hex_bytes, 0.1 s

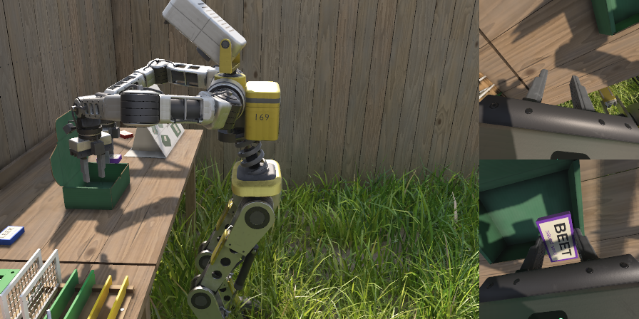R -471 583 1571, 0 100 0, 0 0 100, 48. L -422 521 1247, 0 100 0, 66 0 75, 40. Base. Camera 1483, 1 35 94, 100 -2 0

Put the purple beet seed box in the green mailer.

8287C28F480280480F973800800800800800800A34800800800
